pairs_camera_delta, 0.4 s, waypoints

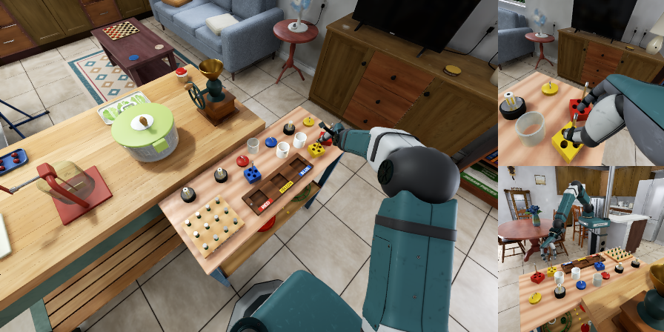R 317 -125 903, -35 17 92, 71 -60 38, 24, tips 15 19 124, 15 72 125, 6 43 71. Base. Head 50 57. Camera 805, 0 -54 -84

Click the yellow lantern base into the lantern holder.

position x=+0 y=+12 z=+15 rotation rx=+10.2 ry=-2.0 rz=+11.5 grip=+26 thumb thumb_x=+0 thumb_y=-16 thumb_z=+0 index index_x=+0 index_y=+19 index_z=+0 middle middle_x=+0 middle_y=+0 middle_z=+3 | base forward=+0 left=+0 turn_left=+0.0
